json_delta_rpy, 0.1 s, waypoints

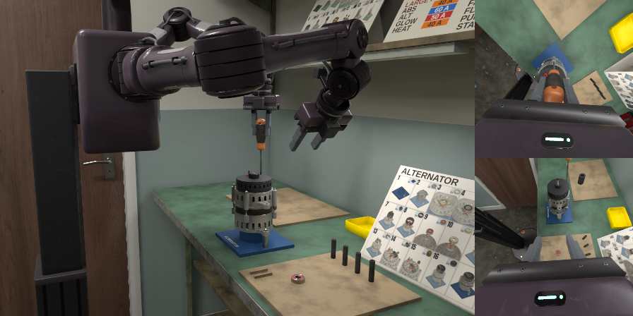R 432 -270 365, 0 71 -71, 100 0 0, 50. L 513 111 353, 0 0 -100, 72 -69 0, 32. Base. Camera -87 -1055 494, 40 90 -17, 91 -40 0

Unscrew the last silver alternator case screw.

{"right": {"position": {"x": 0.6, "y": -0.1, "z": 0.3}, "rotation": {"roll": -0.7, "pitch": -0.3, "yaw": 0.6}}, "left": {"position": {"x": -0.5, "y": -0.6, "z": 0.2}, "rotation": {"roll": 0.0, "pitch": -0.1, "yaw": -39.2}, "grip": 0.21}}
